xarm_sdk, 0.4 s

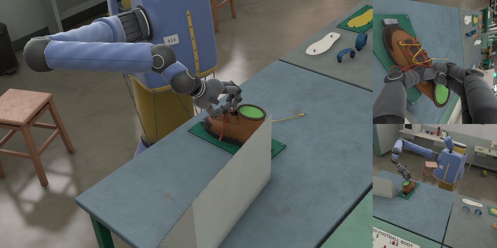R 760 -136 956, -12 73 -68, 14 69 71, 0, tips 0 -8 159, 15 4 160, -15 8 161. Base. Camera 1942 -880 1911, -73 35 -59, 49 87 -9
arm.set_servo_cartesian([759.9, -136.2, 955.7, 133.6, -10.5, 179.6])
arm.set_gripper_position(0)
arm.move_thumb(0.0, -7.9, 159.1)
arm.move_index(15.2, 4.3, 159.9)
arm.move_middle(-15.2, 8.1, 160.9)
base.move(0.0, 0.0, 0.0)

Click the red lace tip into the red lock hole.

arm.set_servo_cartesian([762.7, -139.5, 955.3, 137.6, -8.0, 176.9])
arm.move_thumb(0.0, -1.2, 154.4)
arm.move_index(15.2, 0.0, 157.8)
arm.move_middle(-15.2, 1.2, 157.2)
